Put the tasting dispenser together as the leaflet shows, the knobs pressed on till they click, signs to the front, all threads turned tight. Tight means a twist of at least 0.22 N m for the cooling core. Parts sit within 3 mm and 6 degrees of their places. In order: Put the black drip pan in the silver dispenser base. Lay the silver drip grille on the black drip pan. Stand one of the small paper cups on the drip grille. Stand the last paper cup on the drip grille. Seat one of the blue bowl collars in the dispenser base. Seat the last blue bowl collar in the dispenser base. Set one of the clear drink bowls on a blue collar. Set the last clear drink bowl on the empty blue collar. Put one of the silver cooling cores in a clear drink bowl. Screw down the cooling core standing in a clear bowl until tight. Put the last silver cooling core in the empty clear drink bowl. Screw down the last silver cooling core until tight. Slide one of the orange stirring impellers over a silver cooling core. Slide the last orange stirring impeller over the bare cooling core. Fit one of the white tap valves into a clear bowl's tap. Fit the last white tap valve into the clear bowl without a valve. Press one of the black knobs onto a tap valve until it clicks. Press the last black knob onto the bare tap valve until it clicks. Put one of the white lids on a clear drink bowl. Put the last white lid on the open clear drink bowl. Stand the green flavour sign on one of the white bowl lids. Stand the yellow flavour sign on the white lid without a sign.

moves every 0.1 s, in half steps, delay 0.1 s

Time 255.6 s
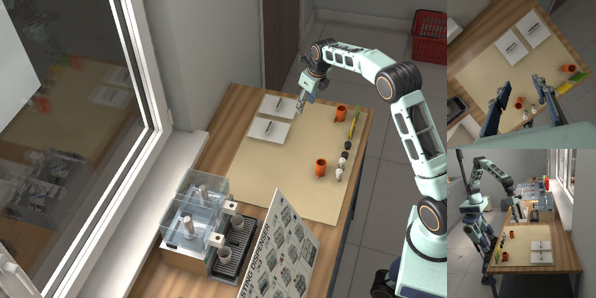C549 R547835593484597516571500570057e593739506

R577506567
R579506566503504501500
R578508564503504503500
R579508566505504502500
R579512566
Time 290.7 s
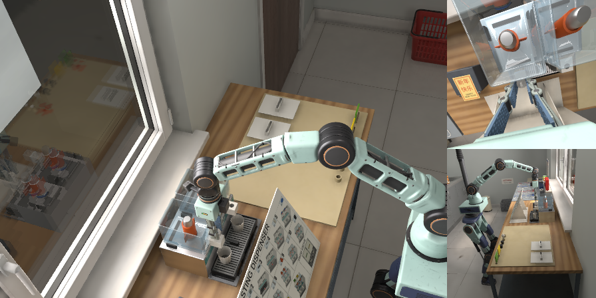C549 R463847468501600499537500593022e547751464

R500526500
hold
R500504500
hold
hold
R500504500500500500513
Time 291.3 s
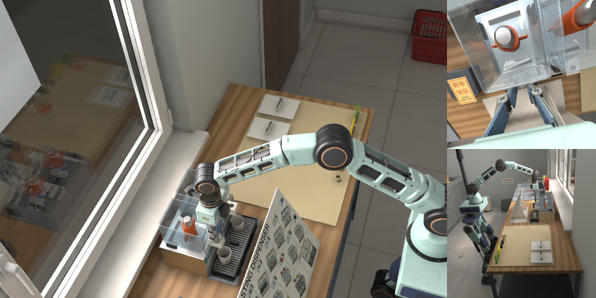C549 R463851468500600499537500593022e546753465

hold
hold
hold
hold
hold
R500482500500500500504
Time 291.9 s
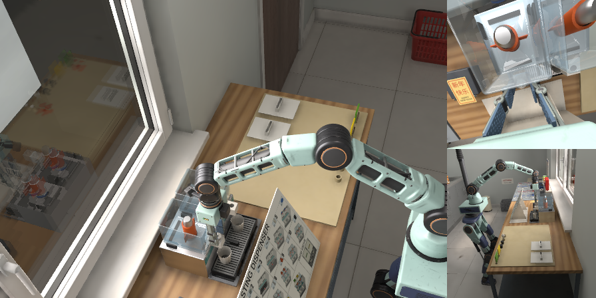C549 R463852468501600499537500593036e546753465

R500464500
R500454500
R500446500
R500426500
R503408501
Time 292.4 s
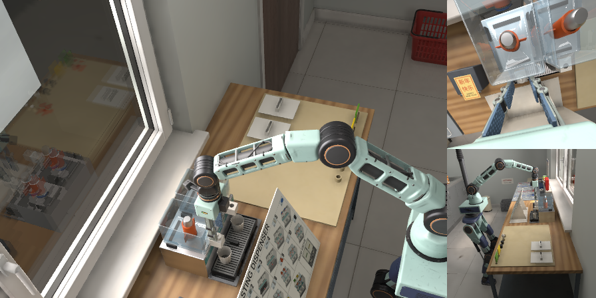C549 R463842468500600499537500593040e548749464

R512402510
R526408524
R551434543
R572466558
R579488566
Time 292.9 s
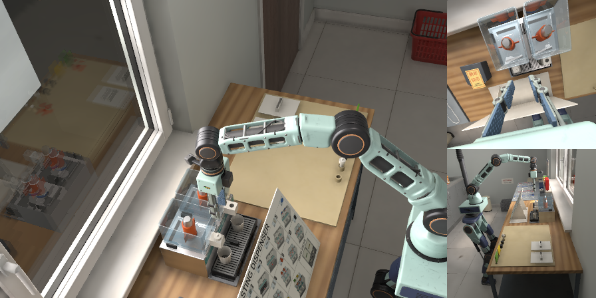C549 R470818474500600500537500593040e557739465

R582500569
R584506568
R584508568
R584508568
R582506569
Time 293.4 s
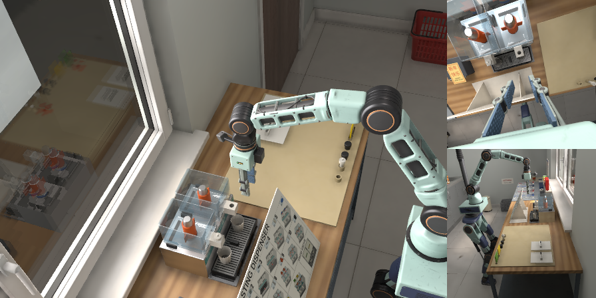C549 R493818492500600499537501593040e575726470

R582506569
R582506567
R582506567502498499500
R585506570
R583506566
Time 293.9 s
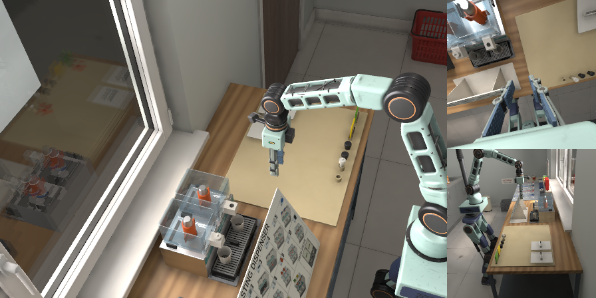C549 R516820511500600500536500593040e588720472

R582506569
R584506568
R584506568
R582508569
R582508567
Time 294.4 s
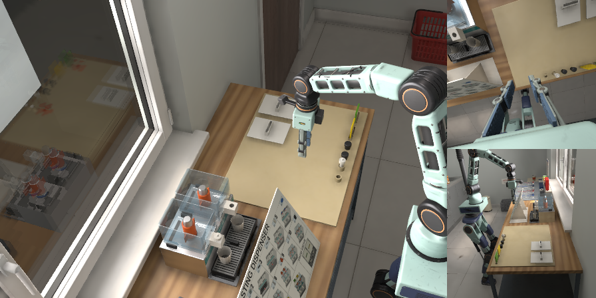C549 R539822530500600500536500593040e597718474

R583508566
R582506567500500500500e525506527
R582508569
R582512569
R573530562
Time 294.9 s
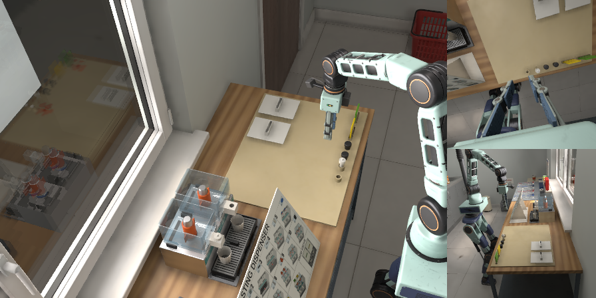C549 R562824549499600499536501593040e604719481

R565554552
R543578535
R522596517
R507606506
R501608502
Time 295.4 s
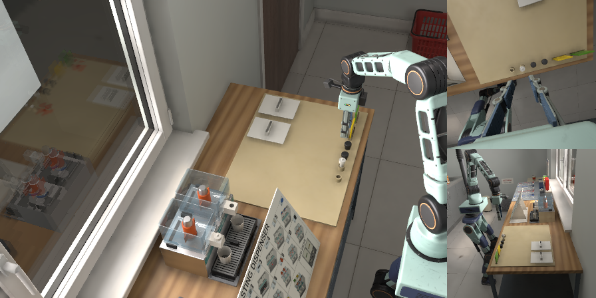C549 R577841561499600499536501593040e605725493

R500602500
R499594498
R499572498
R499548498
R500522500
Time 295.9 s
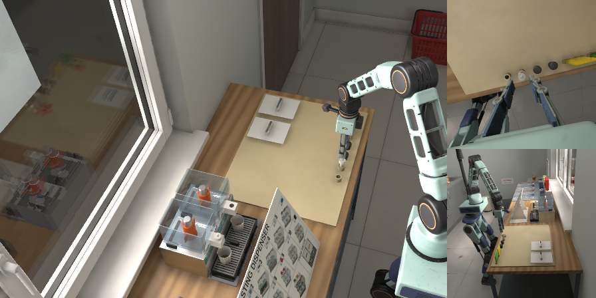C549 R577867561500600499536501593040e601735505

R500506500
hold
hold
hold
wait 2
R500522500
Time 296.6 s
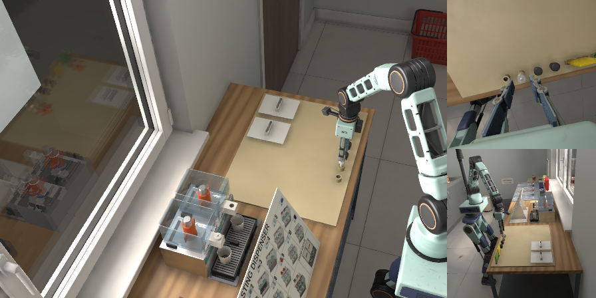C549 R577870561500600500536500593040e600736506

R500544500
R500544500
R500530500
R500516500
hold
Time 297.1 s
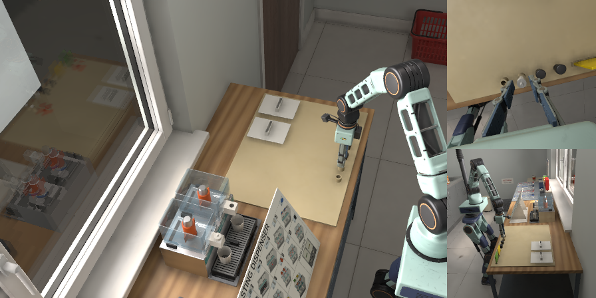C549 R577879561500600500536500593040e599741510

hold
hold
R500500500500500500460
hold
hold
hold
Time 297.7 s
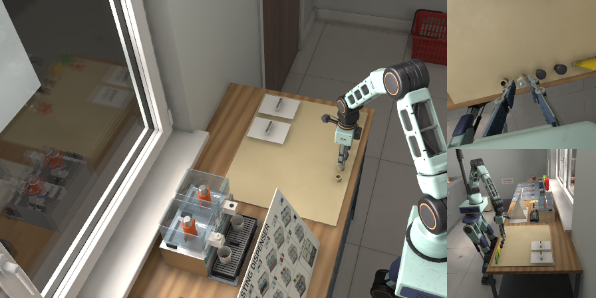C549 R577879561500600500536500593027e598741510

hold
hold
hold
hold
R500482500
R500466500
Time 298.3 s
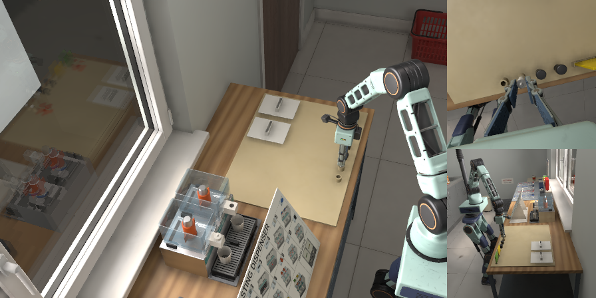C549 R577879561500600500536500593022e598741510

R502456499
R497454497
R477450485
R455448472
R435456459
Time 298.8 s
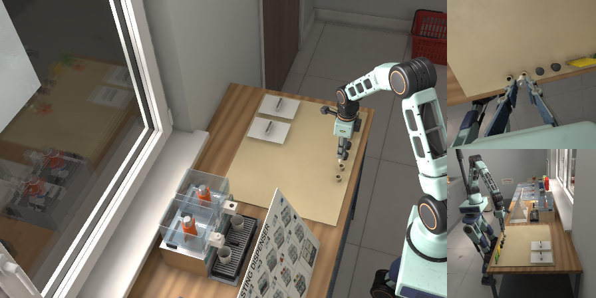C549 R574866559500600500536500593022e600734504

R421464451
R416470449
R415470447
R416470449500500500500
R413470448
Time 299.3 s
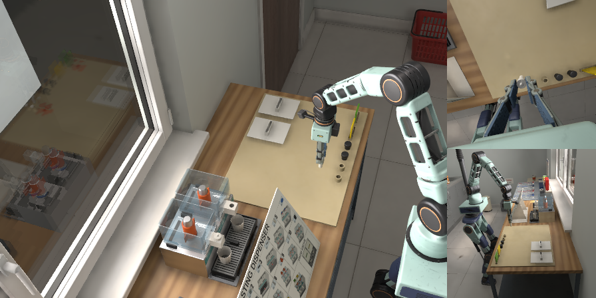C549 R552856545500600500536500593022e592729493

R416472449
R418470448
R416468449
R418470448
R418470448
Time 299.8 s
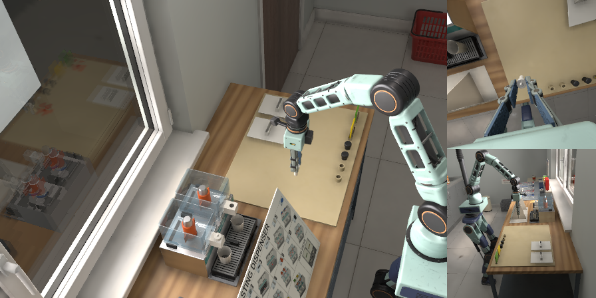C549 R528848531500600500536500593022e584728485

R419472450
R416470449
R415470447
R416470449
R415470447
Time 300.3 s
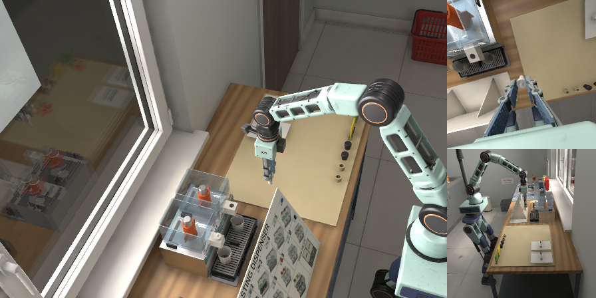C549 R505839516500600500536500593022e575730479

R416472449500498500500
R416472449
R416472449
R419476450
R443506464
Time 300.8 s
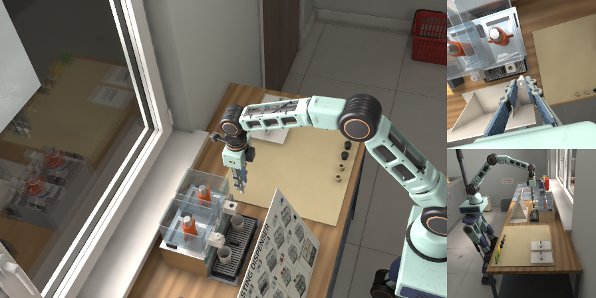C549 R482831502501600500535499594022e562737474

R465536477
R484544491
R496534500
R501518502
hold
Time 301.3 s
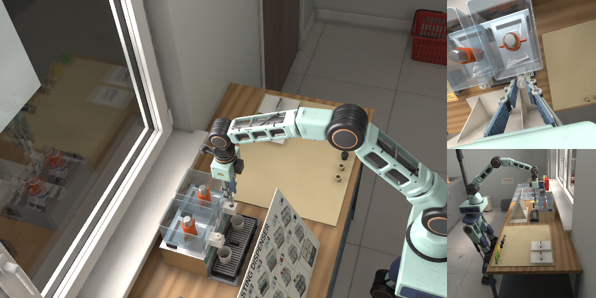C549 R475839498500600500535500594022e555744473

hold
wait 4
R500504500498502501500
R499508503
R499512503
R498512501
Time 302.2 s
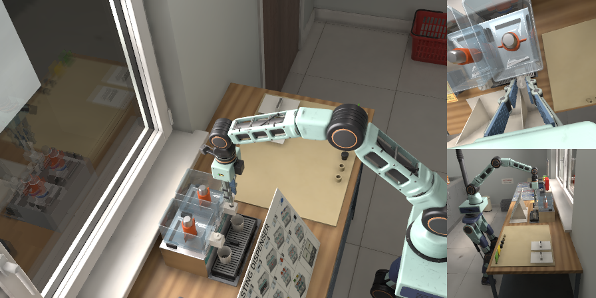C549 R475840498500600499536501593022e555744473

R500514500
R500520500
R500534500
R500546500
R500540500
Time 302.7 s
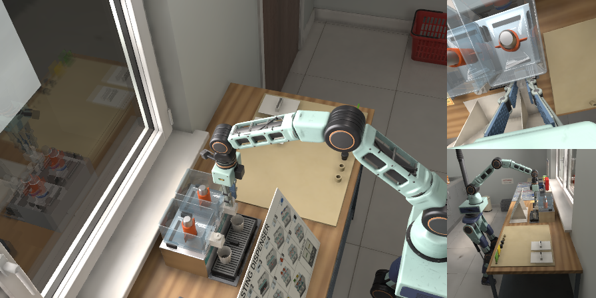C549 R475847498500600499536501593022e554746474

R500528500
hold
hold
R500504500
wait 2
R500504500497500499513
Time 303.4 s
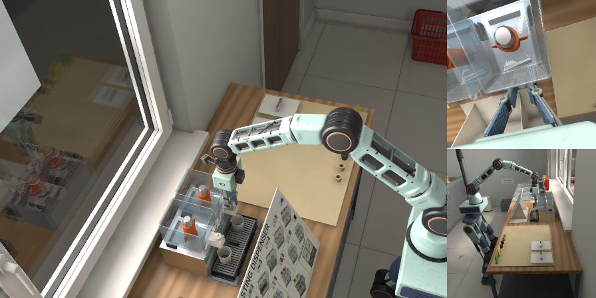C549 R475851498500600499536501593022e552748475

hold
R500504500500500500500
hold
hold
hold
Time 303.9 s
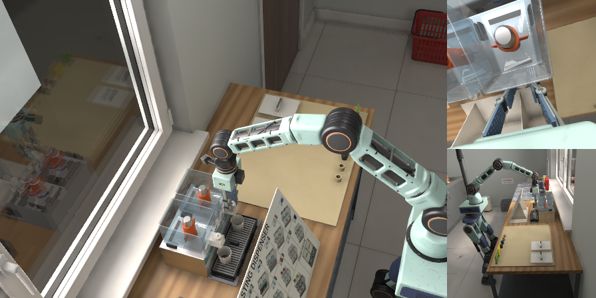C549 R475852498500600499536501593035e552749475

R500484500500500500508
R500468500
R500454500
R506452504
R528464522
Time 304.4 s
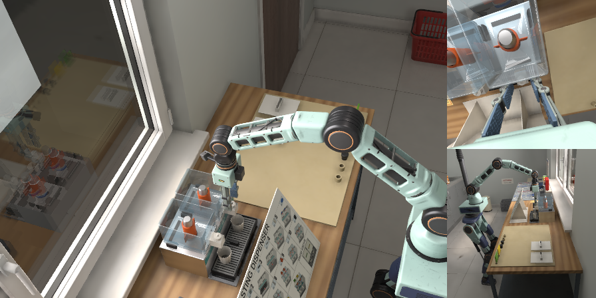C549 R475846498500600499536501593044e554746474

R554484539
R574504553e546464525
R580518557e548470529
R582524558
R584524558
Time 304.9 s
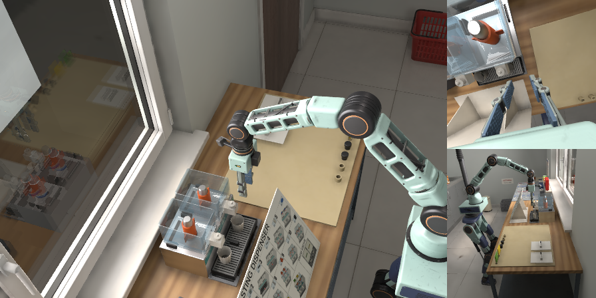C549 R490843509500600499536501593044e564738479

R584524558502500499500
R584526558
R582524558
R586524561
R583524560
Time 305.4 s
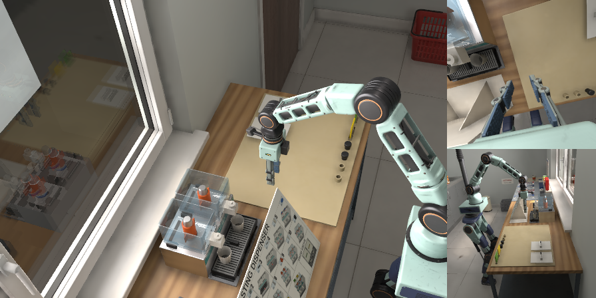C549 R513850525500600500536501593044e575733485

R585526559
R582526558
R585526559
R585524559
R585524559
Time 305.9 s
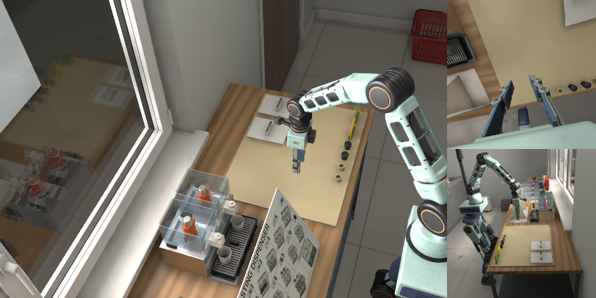C549 R536857542500600499536501593044e584732493

R582524558
R583526560
R583526560
R582524558
R585526559
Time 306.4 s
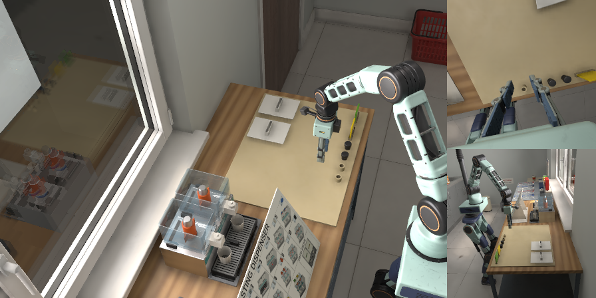C549 R559864558500600499536501593044e593736503

R582528556
R574534553
R561542543
R537544524
R512538508
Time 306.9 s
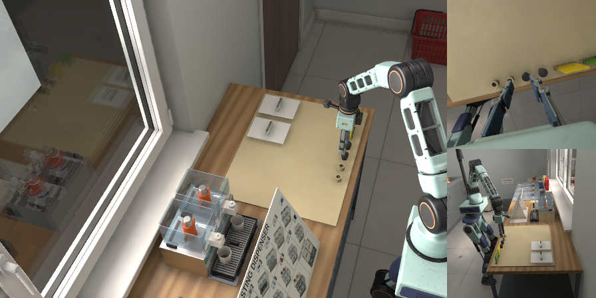C549 R581873573500600499536501593044e602743513

R500522500
hold
hold
hold
R500500500
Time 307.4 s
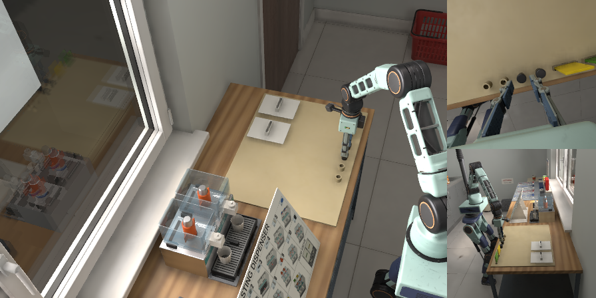C549 R582878574500600500536500593044e602746516

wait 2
R500522500
R498540501
R498542501
R500530500
R500514500
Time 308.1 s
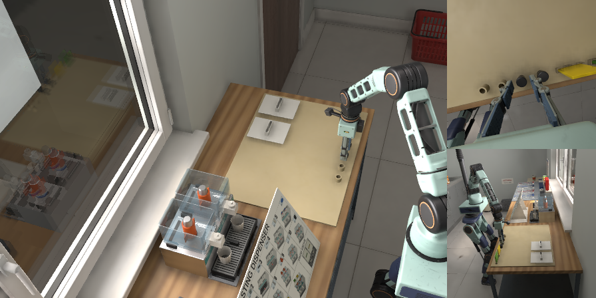C549 R582885574500600499536500593044e601750518

R501504502
hold
hold
hold
R500500500502500499460
R500500500502500499460
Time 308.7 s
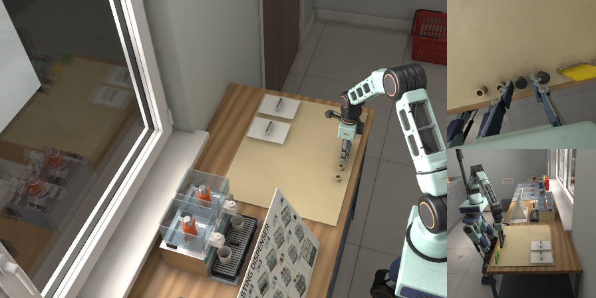C549 R582887574500600500536500593044e601751519

R499500498500500500460
hold
R500500500
hold
hold
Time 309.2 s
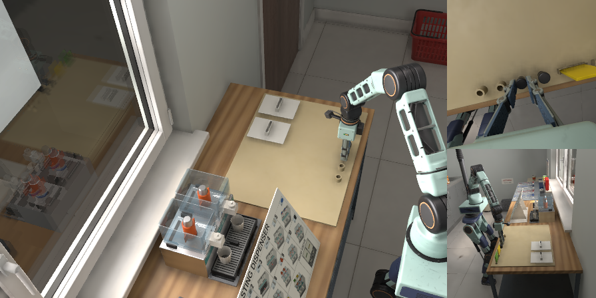C549 R582887574500600500536500593026e601751519

hold
R500478500
R500452500
R500426500
R500410500
R498398501
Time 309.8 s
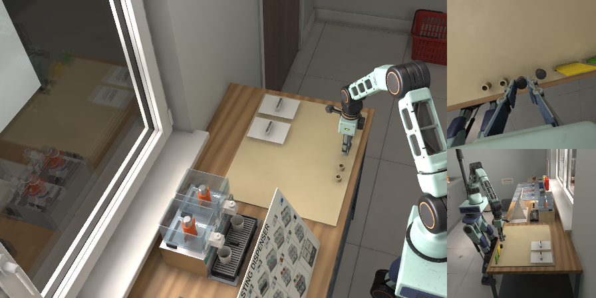C549 R582877574500600501536499593026e602745515

R497396497
R483400485
R464410469
R445434452
R432454440
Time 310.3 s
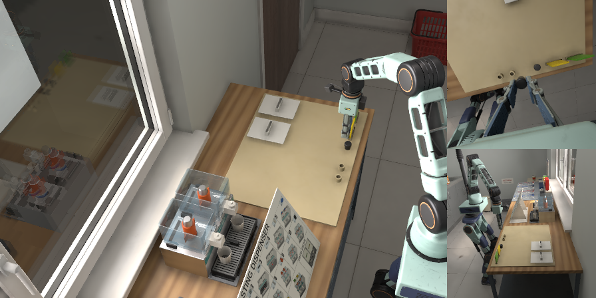C549 R578850570500600501536499593026e604731502

R425470434
R422476431
R421478429
R422478431
R422480431e485488473
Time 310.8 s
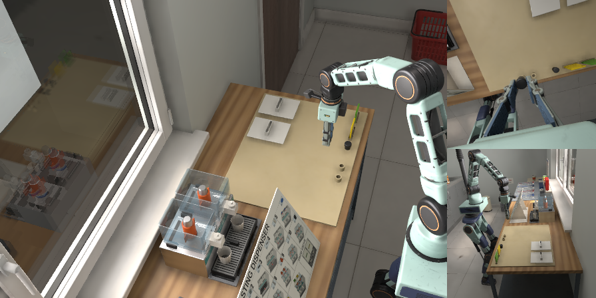C549 R558841552501600501536499593026e598724489

R424480431
R425478433
R422478431
R422478431
R422478431
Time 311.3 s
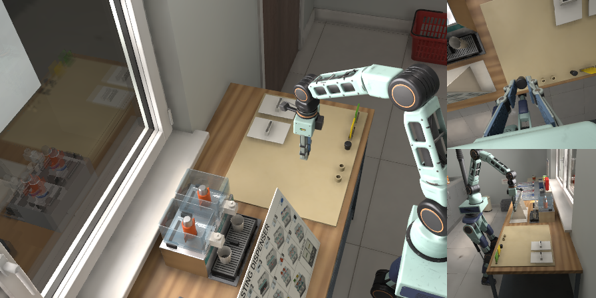C549 R536835533501600501536499593026e593722481

R422478431
R422478431
R421478429
R422478431
R422480431
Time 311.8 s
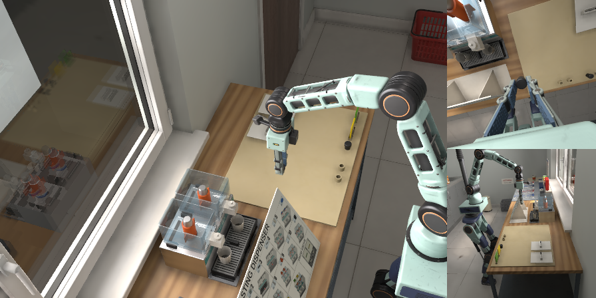C549 R515828514501600500536499593026e585723475

R422480431
R422478431
R422478431499500503500
R424480431
R424478431
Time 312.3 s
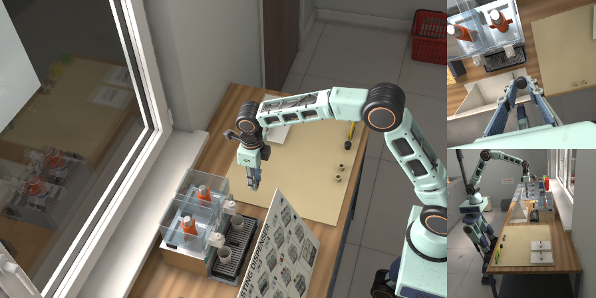C549 R493822495500600500536500593026e573727471

R421478429
R422482431
R422490431
R425504434
R445542452
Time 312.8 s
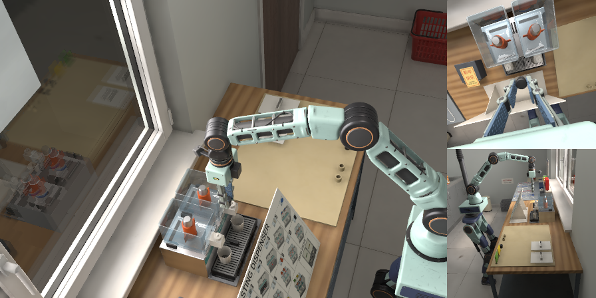C549 R472817476500600500536500593026e558737465

R468578474
R486590491
R496582500
R502562499
R500538500
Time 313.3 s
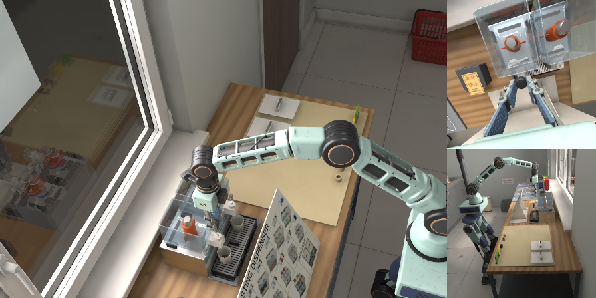C549 R463835468500600500536500593026e549747463

R500518500
hold
hold
hold
hold
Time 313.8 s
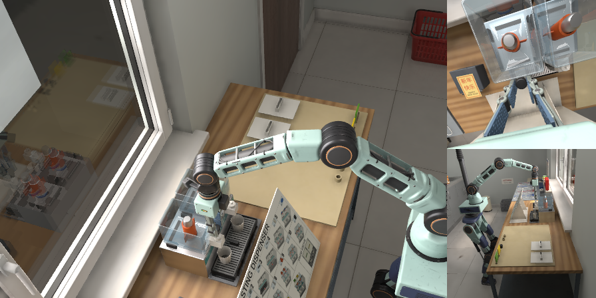C549 R463841468500600500536500593026e548748463

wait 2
R502508499
R502514499502502499500
R502514499
R502510499
R500510500
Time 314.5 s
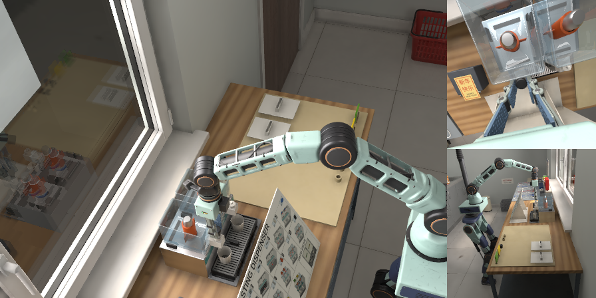C549 R464843468500600501537499593026e548749463

R500510500e499506509
R500510500
R501508502
R500504500
hold
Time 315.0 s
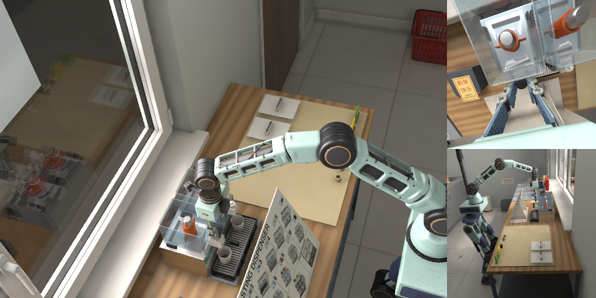C549 R464845468500600501537500593026e547750464

hold
R500512500
R500520500
R500528500
R500534500
hold
R500532500
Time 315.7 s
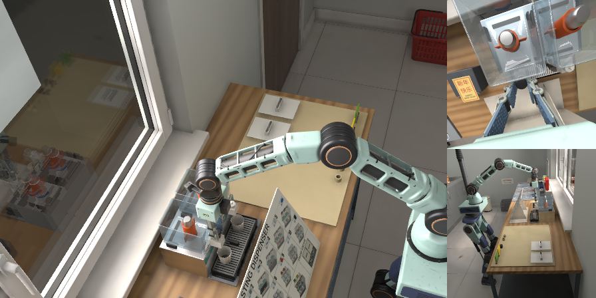C549 R464846468499600501537500593026e547750464

hold
hold
hold
R500508500
R500490500
R502476499
